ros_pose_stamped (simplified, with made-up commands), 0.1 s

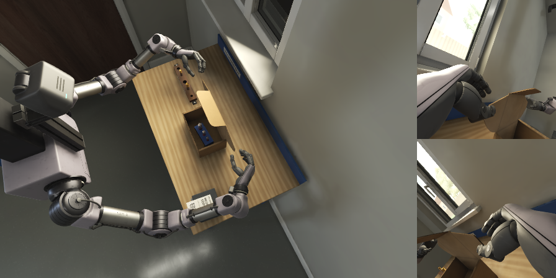R 660 -221 987, -5 98 -20, 99 8 12, 28, tips 15 25 125, 22 68 125, 5 68 125, -13 68 122, -33 69 109. L 644 218 1029, -1 -95 -31, -84 18 -51, 27, tips 15 -26 124, 22 -68 125, 5 -68 125, -13 -69 122, -33 -69 110. Base. Camera 456 -486 2026, 11 34 -93, 93 -38 -3
right_pose: {position: {x: 0.6603, y: -0.2209, z: 0.9867}, orientation: {x: -0.496, y: -0.595, z: -0.463, w: 0.431}}
right_gripper: {position: 0.0281}
right_thumb: {thumb_x: 0.0153, thumb_y: 0.0252, thumb_z: 0.1245}
right_index: {index_x: 0.0224, index_y: 0.0682, index_z: 0.1253}
right_middle: {middle_x: 0.0050, middle_y: 0.0684, middle_z: 0.1252}
right_ring: {ring_x: -0.0127, ring_y: 0.0684, ring_z: 0.1218}
right_little: {little_x: -0.0327, little_y: 0.0690, little_z: 0.1094}
left_pose: {position: {x: 0.6443, y: 0.2181, z: 1.0286}, orientation: {x: 0.387, y: -0.711, z: 0.512, w: 0.286}}
left_gripper: {position: 0.0271}
left_thumb: {thumb_x: 0.0146, thumb_y: -0.0259, thumb_z: 0.1243}
left_index: {index_x: 0.0223, index_y: -0.0678, index_z: 0.1253}
left_middle: {middle_x: 0.0050, middle_y: -0.0683, middle_z: 0.1252}
left_ring: {ring_x: -0.0127, ring_y: -0.0689, ring_z: 0.1217}
left_little: {little_x: -0.0327, little_y: -0.0691, little_z: 0.1097}
base: {forward: 0.0000, left: 0.0000, turn_left: 0.000}

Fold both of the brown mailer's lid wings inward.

right_pose: {position: {x: 0.6606, y: -0.2194, z: 0.9871}, orientation: {x: -0.494, y: -0.597, z: -0.461, w: 0.432}}
right_gripper: {position: 0.0283}
right_thumb: {thumb_x: 0.0153, thumb_y: 0.0249, thumb_z: 0.1246}
right_index: {index_x: 0.0222, index_y: 0.0688, index_z: 0.1255}
right_middle: {middle_x: 0.0050, middle_y: 0.0683, middle_z: 0.1255}
right_ring: {ring_x: -0.0131, ring_y: 0.0683, ring_z: 0.1218}
right_little: {little_x: -0.0325, little_y: 0.0691, little_z: 0.1094}
left_pose: {position: {x: 0.6510, y: 0.2166, z: 1.0109}, orientation: {x: 0.443, y: -0.659, z: 0.492, w: 0.357}}
left_gripper: {position: 0.0274}
left_thumb: {thumb_x: 0.0147, thumb_y: -0.0252, thumb_z: 0.1244}
left_index: {index_x: 0.0225, index_y: -0.0680, index_z: 0.1254}
left_middle: {middle_x: 0.0050, middle_y: -0.0680, middle_z: 0.1254}
left_ring: {ring_x: -0.0132, ring_y: -0.0692, ring_z: 0.1218}
left_little: {little_x: -0.0325, little_y: -0.0690, little_z: 0.1097}
